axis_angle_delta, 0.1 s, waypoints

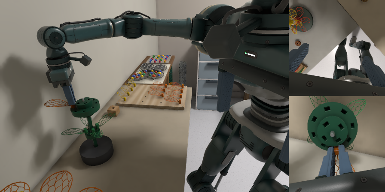R 608 -202 238, -1 0 -100, 10 100 0, 9. L 311 236 345, 0 0 -100, -1 -100 0, 110. Base. Camera 512 404 518, -23 -86 -46, -95 30 -9

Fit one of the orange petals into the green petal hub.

right position: 0.0 0.0 -0.1; rotation: -0.30 -0.81 -0.50 0.9; gripper: 1.8
left position: 0.0 0.0 0.0; rotation: 0.40 0.28 0.87 0.5
base: 0.0 0.0 0.0
